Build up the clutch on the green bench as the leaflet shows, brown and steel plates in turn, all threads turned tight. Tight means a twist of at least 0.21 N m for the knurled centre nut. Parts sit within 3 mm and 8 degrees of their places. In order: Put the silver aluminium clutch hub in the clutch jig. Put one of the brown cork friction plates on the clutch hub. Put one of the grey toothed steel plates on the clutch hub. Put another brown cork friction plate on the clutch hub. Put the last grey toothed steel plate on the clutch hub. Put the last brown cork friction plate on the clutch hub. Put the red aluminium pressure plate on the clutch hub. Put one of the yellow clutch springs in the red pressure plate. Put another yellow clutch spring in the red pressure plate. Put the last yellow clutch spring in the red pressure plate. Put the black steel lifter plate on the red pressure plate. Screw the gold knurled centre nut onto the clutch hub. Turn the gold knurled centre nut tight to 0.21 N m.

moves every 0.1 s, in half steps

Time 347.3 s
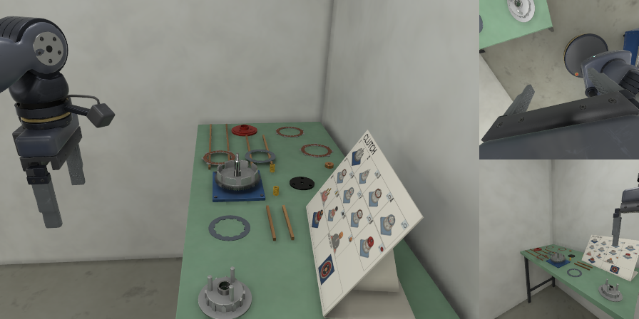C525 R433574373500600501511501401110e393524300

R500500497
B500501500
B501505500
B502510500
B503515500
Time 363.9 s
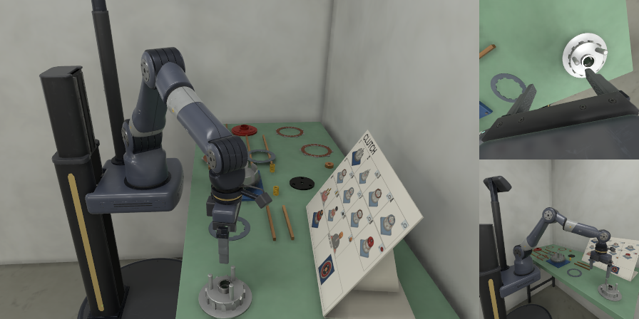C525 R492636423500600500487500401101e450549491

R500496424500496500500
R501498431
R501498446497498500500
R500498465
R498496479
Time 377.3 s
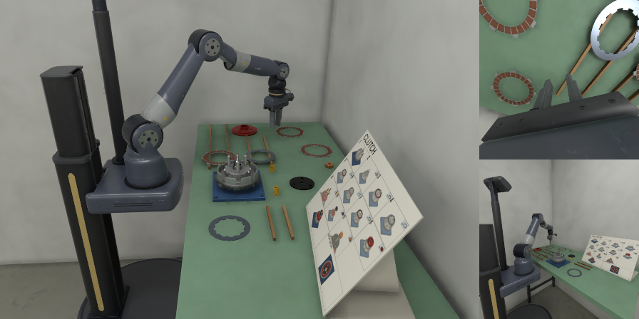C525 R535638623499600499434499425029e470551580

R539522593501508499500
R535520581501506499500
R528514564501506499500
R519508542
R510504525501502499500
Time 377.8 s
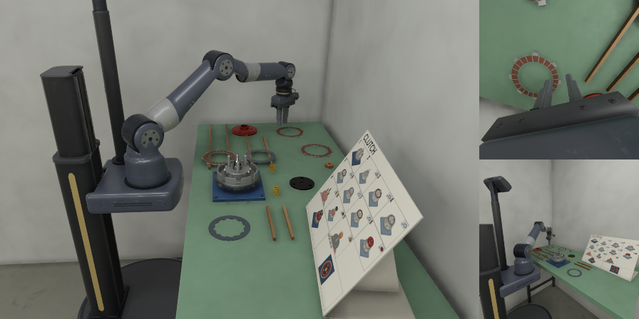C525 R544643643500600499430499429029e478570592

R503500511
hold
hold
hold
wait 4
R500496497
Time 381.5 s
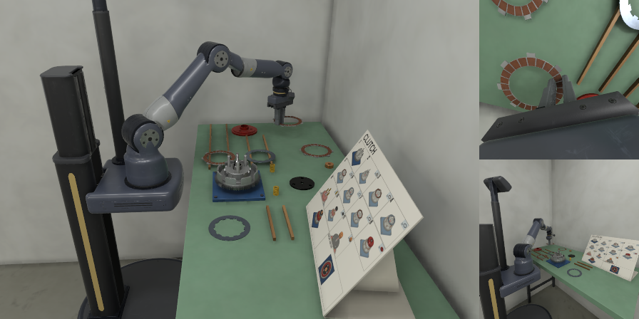C525 R539640633500600500424500435015e473558586

R451474403500506500500
R449474405500506500500
R449476405499508501500
R452476404499508501500
R452474404499506501500
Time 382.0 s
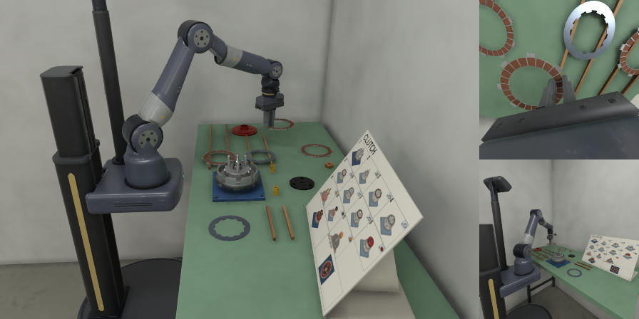C525 R526634607500600500420500440015e460540569

R451474406500506500500
R451476406500506500500
R452476404499506501500
R453476403499506501500
R452474404500506500500
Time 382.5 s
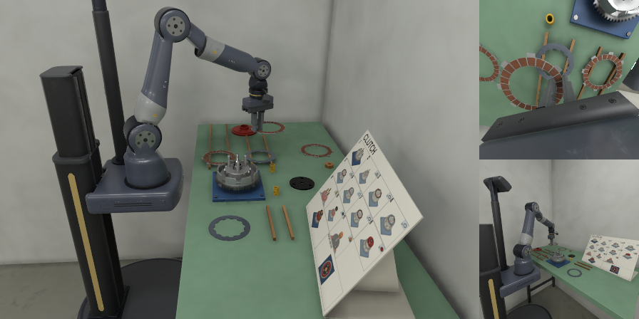C525 R513628582500600500417500444015e444529555

R451476406500506500500
R451478403499506501500
R453482406499506501500
R453484403500506500500
R453488403500506500500
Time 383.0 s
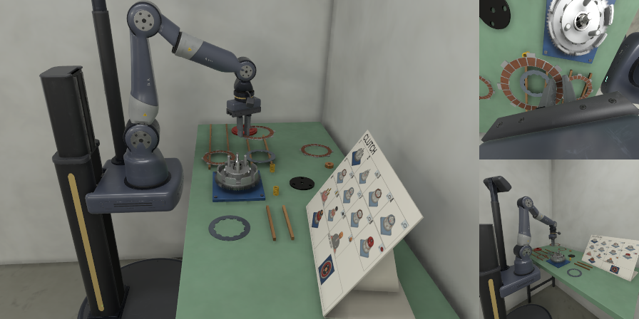C525 R500623556500600501414500449015e426525545

R452490402499506501500
R452494404499506501500
R455498410499506501500
R463500422499506501500
R470502438
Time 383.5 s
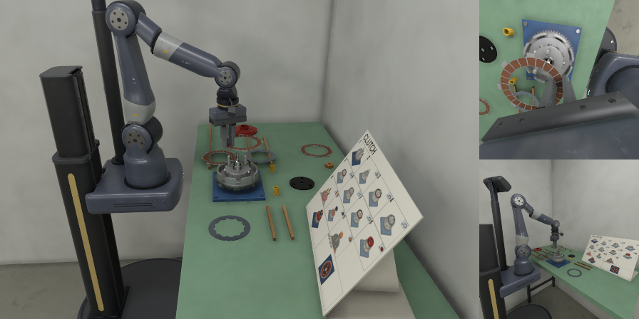C525 R488622531500600500411500454015e415524544

R480508457500502500500
R489512476499502499500
R495516487
R498518493
R500516497
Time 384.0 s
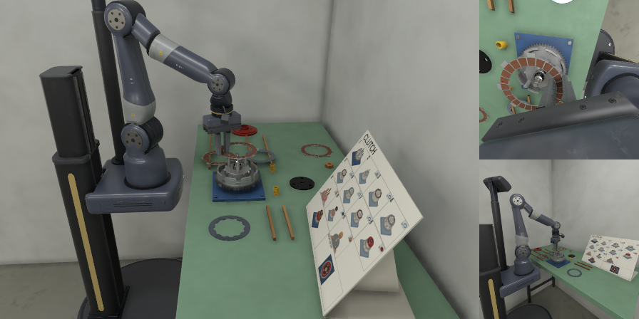C525 R484625525500600500410500456015e415524544

R499514499
R499508499
hold
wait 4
R500500500
R501502501
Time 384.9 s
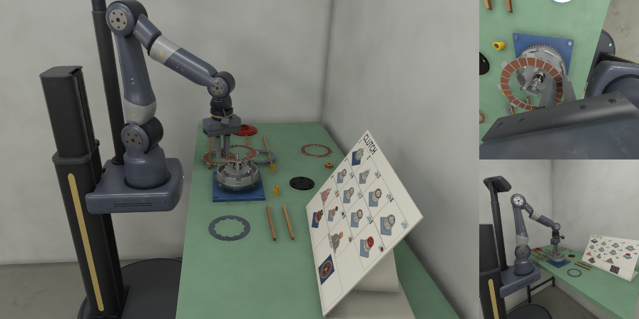C525 R484627525500600500410500456015e416524544

hold
hold
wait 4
R499506499500502503500
R499514499497502506500
R499526499495502512500
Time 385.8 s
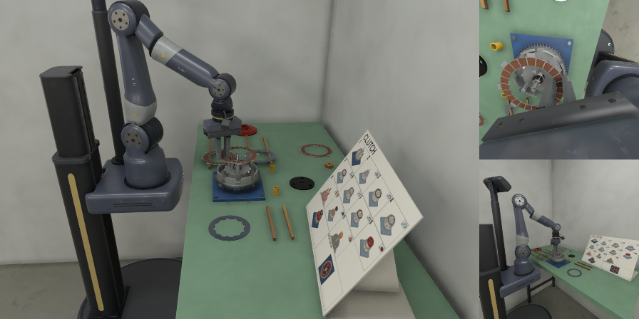C525 R484629525499600499410498457015e418524543

R499534499493500513500
R500534500493500513500
R499528499495500512500
R499522499
R499518499
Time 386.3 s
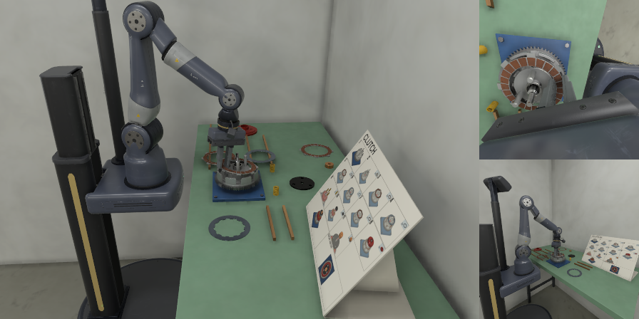C525 R484637524487599494411486457015e429525541

R500514500
R500510500
R500506500
hold
hold
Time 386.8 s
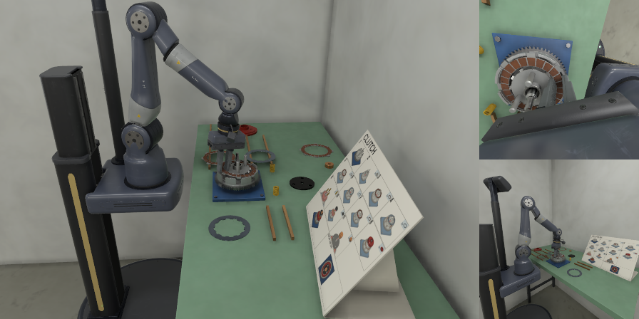C525 R484640525487599494411486457015e431526541

hold
R499500499500500500510
R499500499500500500508
hold
hold
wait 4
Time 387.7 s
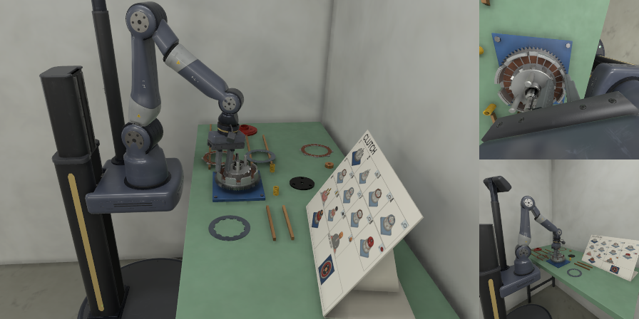C525 R484640524488599494411486457023e431525541

R500488500501500499500
R501474501501500496500
R503454500504500490500
R504438498507500487508
R505432494507498487500
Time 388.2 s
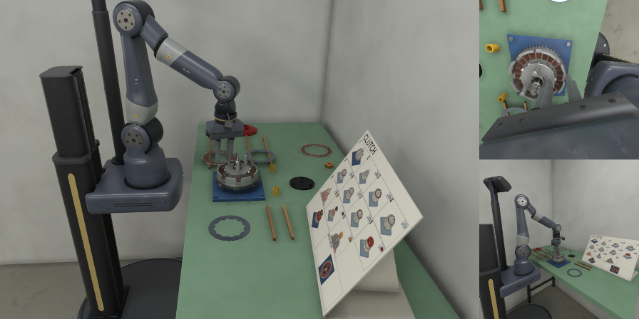C525 R485629524495600498410495457031e421524543

R507442487507494490500
R510464468504486493500
R515486448503478497500
R518502433500472500500
R519508423500466500500
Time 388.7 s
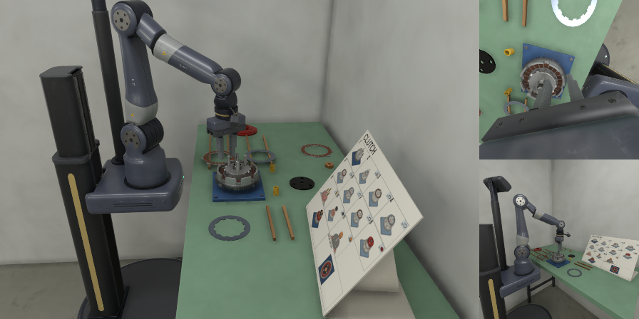C525 R488623512500600500420500440031e420524542

R518516424500464500500
R518526427500464500500
R518538433500464500500
R516546438500464500500
R515552446499466499500
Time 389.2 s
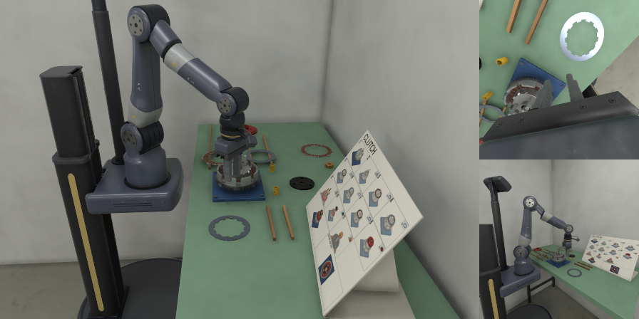C525 R493630495499600501442500419031e434527533

R513556450499468499500
R508550459499472499500
R507540469500478500500
R506526479500486500500
R504516487499490499500
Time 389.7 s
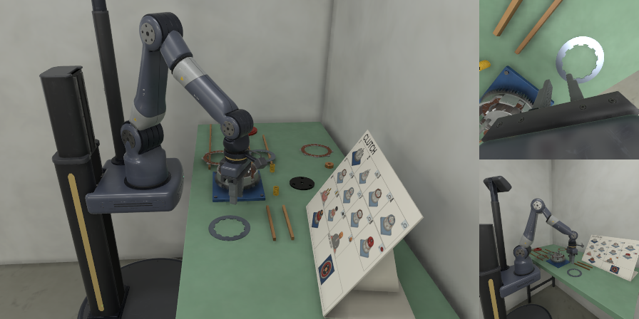C525 R496643484500600500463500407031e444531523

R500506494
hold
hold
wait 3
R500510500
R499524499
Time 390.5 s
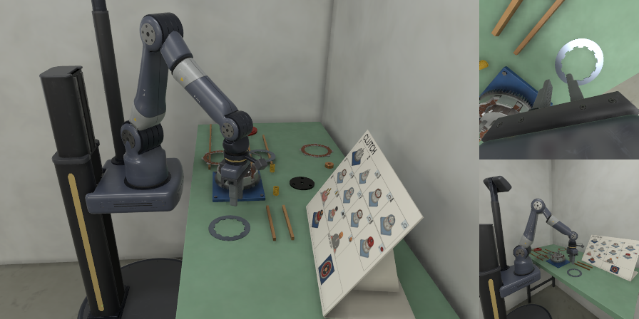C525 R496644484500600500464500407031e445532522

R499542499
R499552499
R499548499
R497538500
R499528501
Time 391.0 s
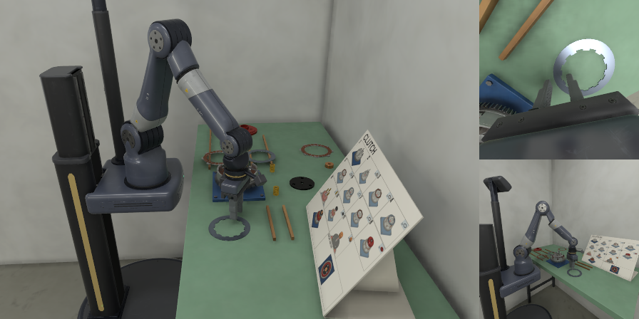C525 R496655483500600500464500407031e451535518

R500520500
R500510500
hold
R500506500500502500475
hold
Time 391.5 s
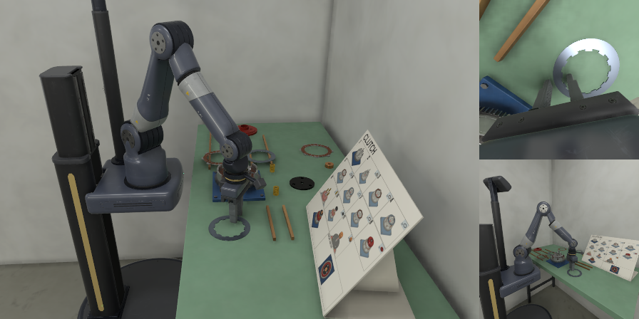C525 R496658483501600500464500407029e452536517

hold
hold
hold
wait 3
R500494500
R500478500501498501500
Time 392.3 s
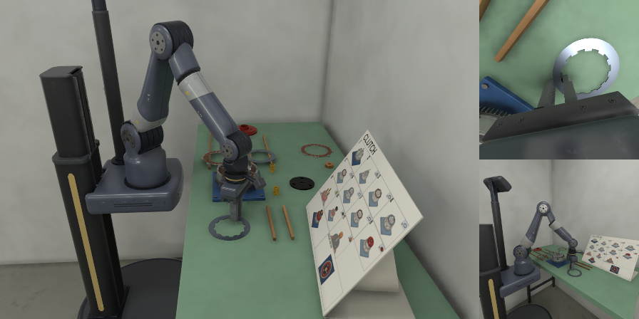C525 R496658483500600500463500407018e452536517

R500450500500494500500
R499426499500492500500
R500406500500488500500
R500396503500486500500
R499406518499484501500
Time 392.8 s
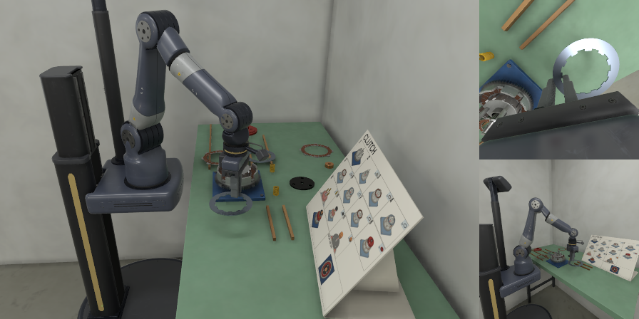C525 R496635484500600500473500404018e441530525

R500420538499484501500
R500442568500484500500
R498462591500484500500
R499476602501484501500
R499484605501486501500
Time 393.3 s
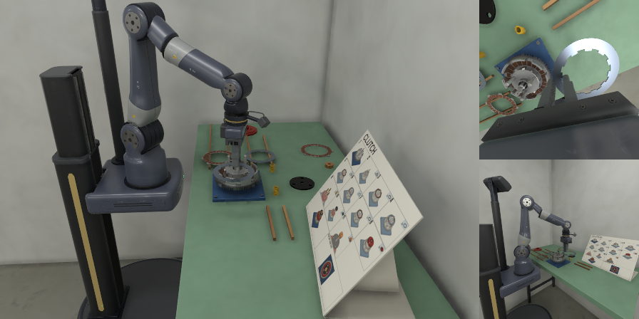C525 R496623506500600499488499401018e430526537

R499488608501486499500
R499492608501484499500
R500496603501484501500
R500500598501486501500
R498502585500490500500
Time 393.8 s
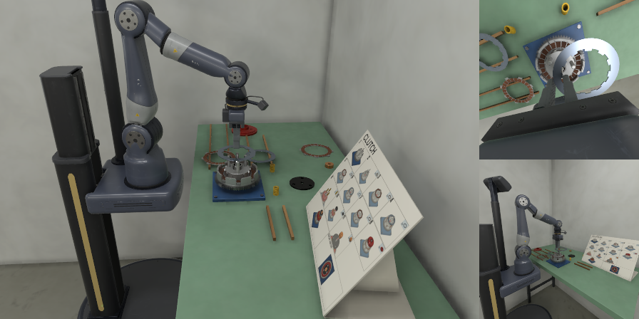C525 R495621532500600499501499400018e422524543

R499504567501492499500
R500508544503494500500
R501514525501496501500
R501516514500498500500
R500518506
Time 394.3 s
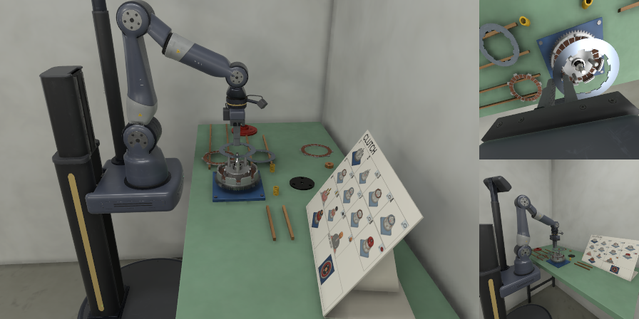C525 R495625543500600500506500400018e422524544

R499516501
R500514500
R499508499
hold
hold
hold
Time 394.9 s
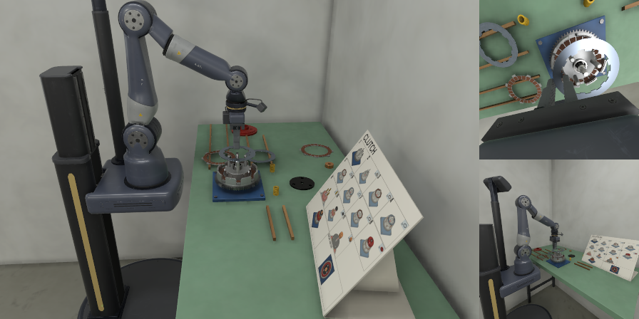C525 R495627543500600500506500400018e424525544

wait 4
R501512499503498500500
R501526499506498500500
R500538497510500501500
R500544497514500502500
R499540499513500501500
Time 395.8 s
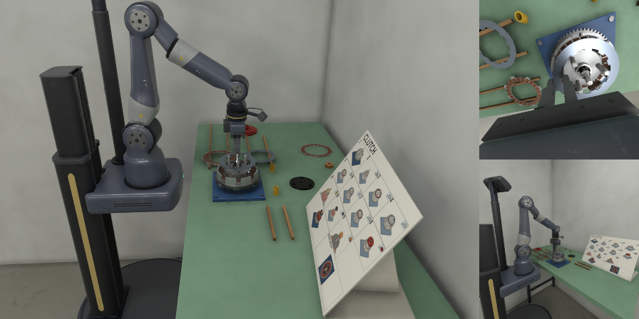C525 R495635543499600507507507401018e430525543

R499528499
R499518499
R499514499500500500500
R500508500
R500502500
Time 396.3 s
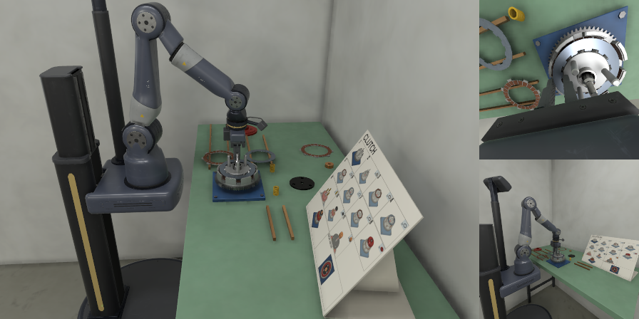C525 R495640543499599510507510401018e434526542

hold
hold
R500500500500500500510
R500500500500500500507
hold
hold
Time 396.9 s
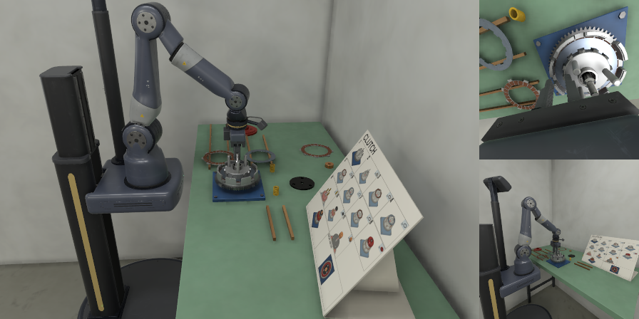C525 R496640543499600510507510401025e434526542

hold
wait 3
R500490497
R500476497497500500500
R500452497492500500500
R500434497487500499504
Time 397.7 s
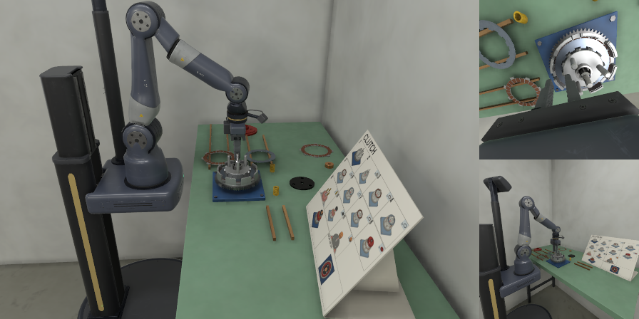C525 R496635543499600507507507400025e430525543

R504432501489498498500
R513444509492494500500
R531464528494486500500
R549488547497480500500
R562502562500476500500
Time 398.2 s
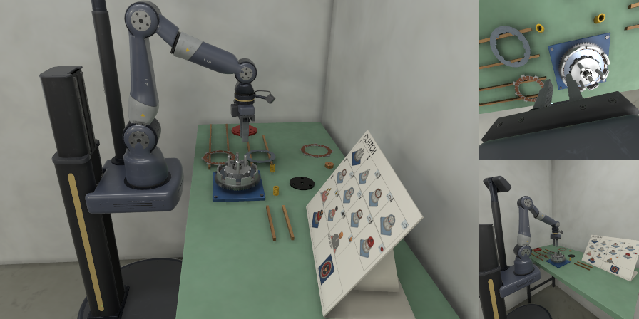C525 R504623550500600499518499402029e428525544

R571508571500472500500
R572512572500470500500
R572516572501470499500
R571522571501470499500
R571526571503470500500
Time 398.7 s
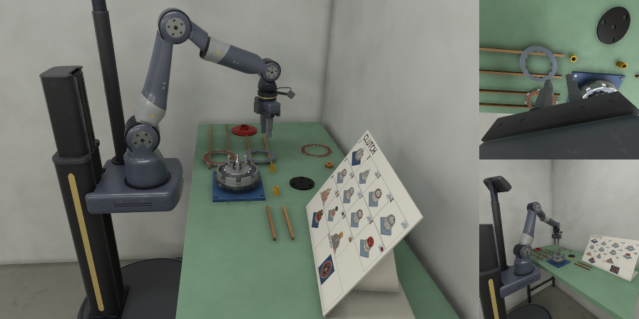C525 R522626569500600499543499410029e448531552

R569528569503470500500
R569530569501470499500
R568530571501472499500
R571530571501470499500
R568530568501470499500
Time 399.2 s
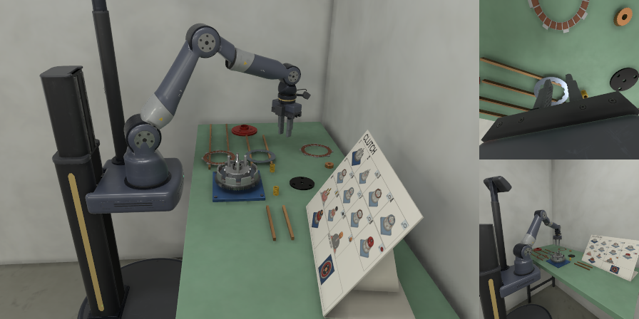C525 R543635590500600500568500427029e468543563

R568530568501470499500
R567528567501472499500
R564526564501474499500
R553522554500476500500
R543518542500480500500
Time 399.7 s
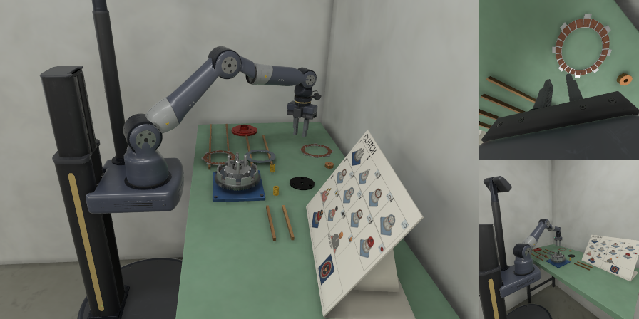C525 R560643608499600499585500447029e484563574

R529512527501488499500
R516504515501494499500
R506500508501496499500
hold
hold
hold
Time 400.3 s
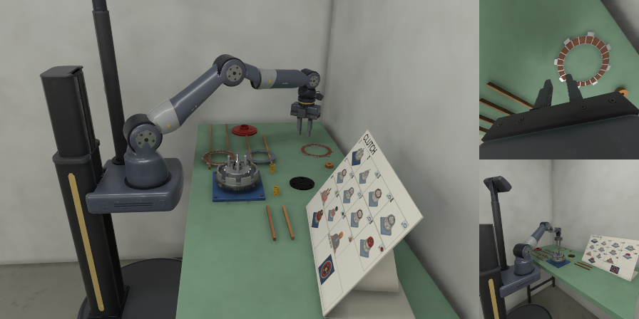C525 R563644611500600500587500451029e488570577

hold
hold
hold
R498496496
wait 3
R499508499
R500520497500502500500
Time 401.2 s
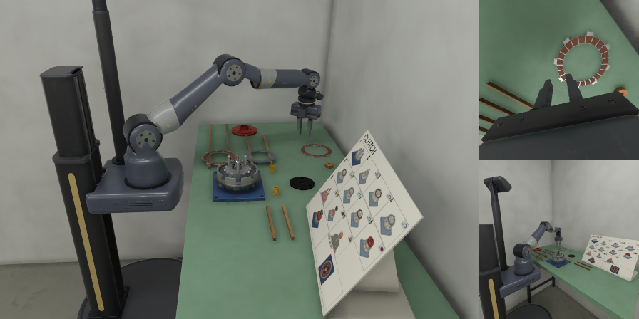C525 R563644611500600500587500451029e488570577

R501536496
R504546493
R503544494
R500534497
R499524499
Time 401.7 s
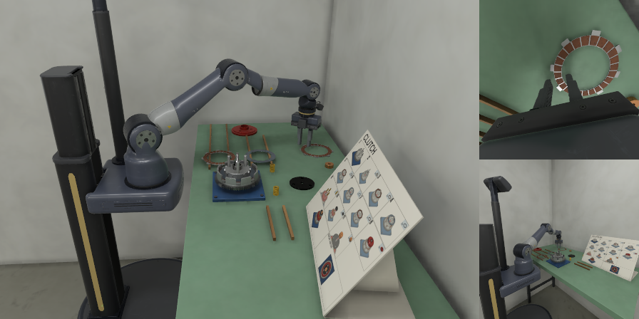C525 R564655610500600500587500450029e490574577

R499518499
hold
hold
R499500499500502500471
hold
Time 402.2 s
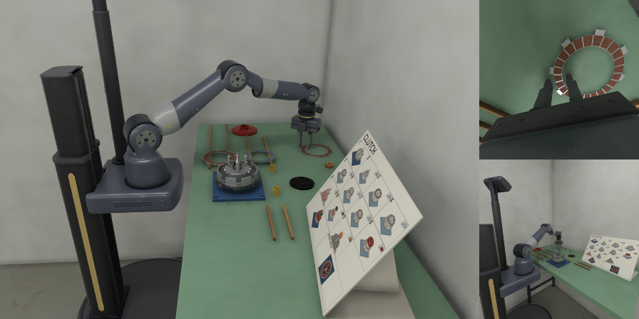C525 R564658610500600500586500449029e491575578

hold
hold
hold
hold
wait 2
R497488497
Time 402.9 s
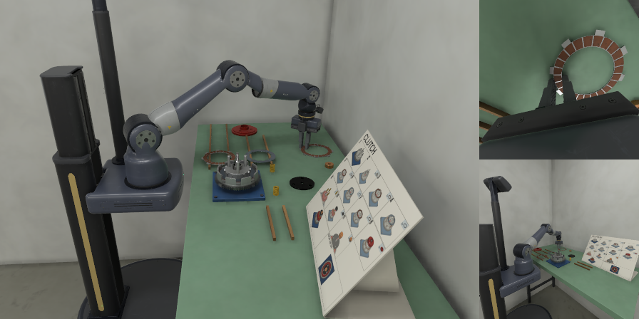C525 R564658610500600500586500449015e491575578

R497472497
R498450496501510499500
R494438492500520500500
R479432478500530500500
R464434462500536500500
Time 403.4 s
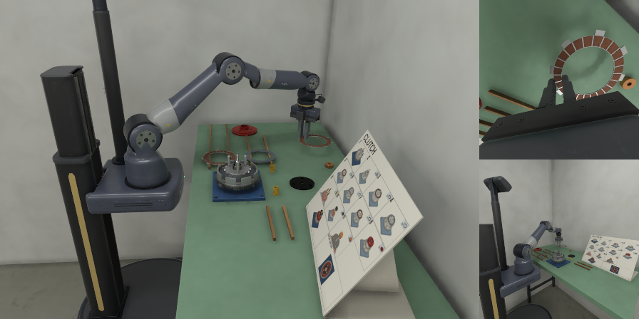C525 R561644607500600500576500435015e487568575

R448442444500538500500
R438456435500536500500
R432460429500536500500
R430462428499538501500
R432462429499538501500
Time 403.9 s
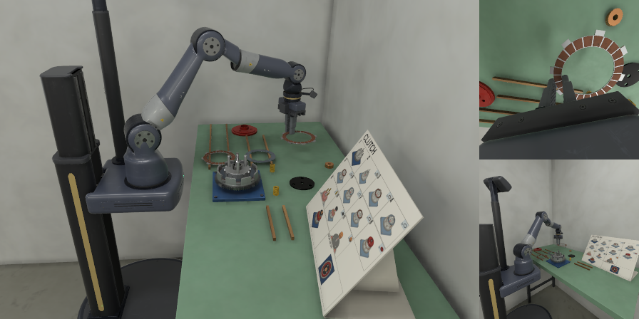C525 R546633591500600500552500414015e472546564

R432462429500536500500
R430462428500536500500
R430464428499538501500
R430470428499538501500
R430476428499536501500
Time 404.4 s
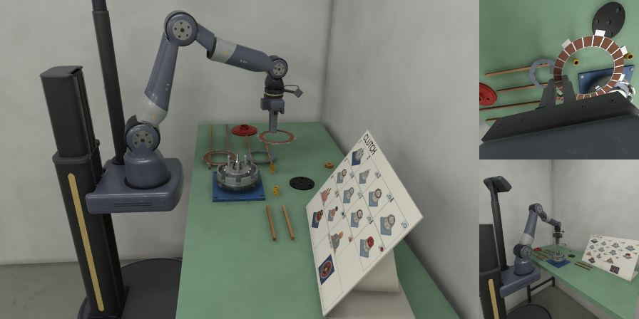C525 R526624570500600500515500401015e453532553

R430482425499538501500
R429488424499538501500
R429494427499536499500
R432496429499534499500
R441498437499530501500
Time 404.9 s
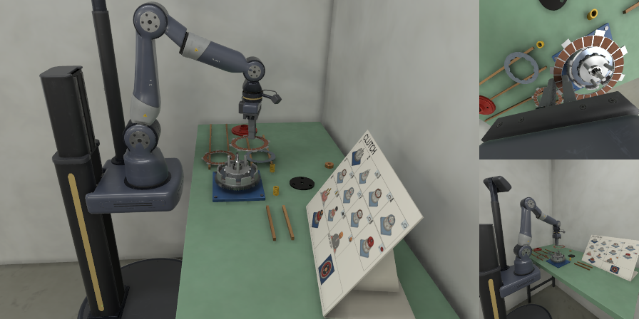C525 R507622550501600500481500402015e433526545

R453502451499524501500
R467508467499516501500
R479512478500510500500
R491516489500506500500
R495518493
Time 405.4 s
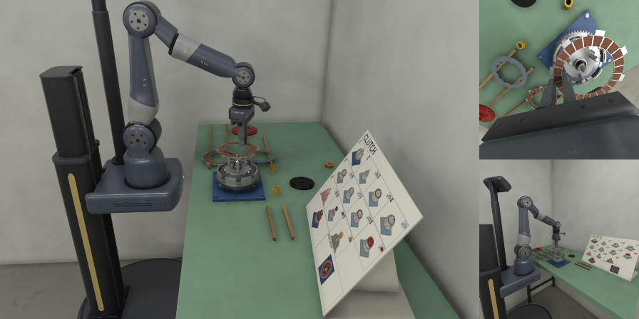C525 R501624543500600500469500405015e427525544

R497518497
R499514499
R500508500
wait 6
R500500500
hold
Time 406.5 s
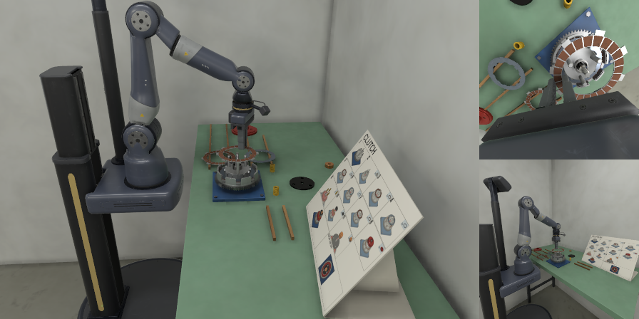C525 R500628543500600500469500405015e429525544

R500500500
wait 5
R500512497504502498500
R500524497508502497500
R499536499514500497500
R499542499515500495500
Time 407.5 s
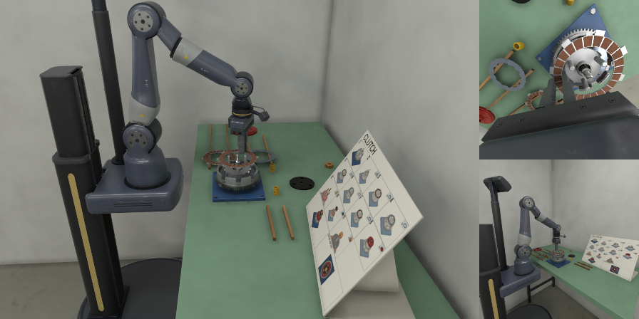C525 R501631543502600504469505405015e431526543

R500536497513502495500
R499526499
R497520500503500500500
R500516500
hold
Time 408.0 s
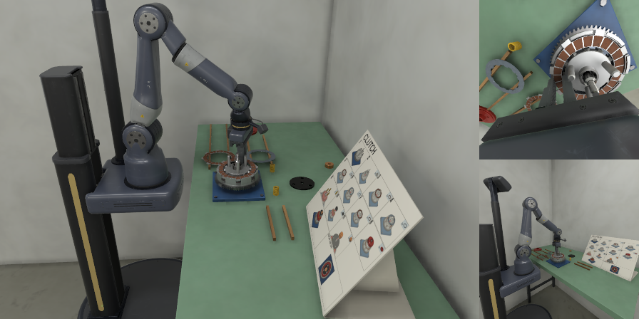C525 R501640543504599512468513406015e436526542

hold
R499500499500500500510
R499500499500500500508
hold
R499502499
